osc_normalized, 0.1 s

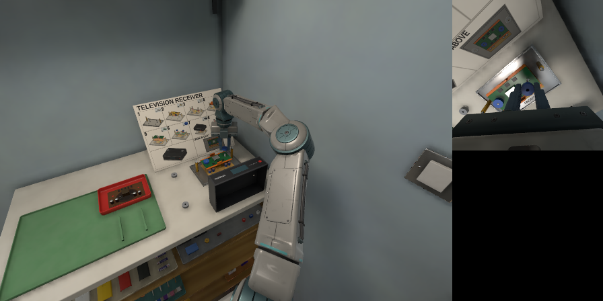R 643 -247 940, 0 -1 -100, -52 -85 1, 23. Base. Camera -1 108 1485, 69 -39 -61, -49 -87 0

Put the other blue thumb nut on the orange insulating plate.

[-0.001, -0.003, -0.044, 0.000, 0.000, 0.105, 0.64, 0.000, 0.000, 0.000]
